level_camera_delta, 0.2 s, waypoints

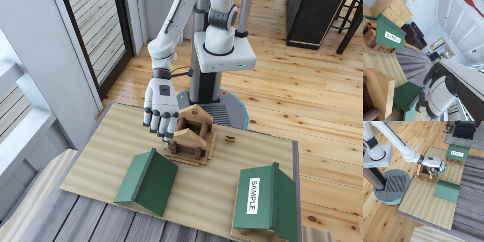R -67 670 481, -21 90 -38, 23 -33 -92, 13, tips 24 42 155, 25 91 156, 9 62 105, -14 57 94, -30 55 85. Base. Camera 872, 0 77 64, 100 0 0

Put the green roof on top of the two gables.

R488502483497485510499t500500500i499500500m500500500r500500500l501499499 B500500500
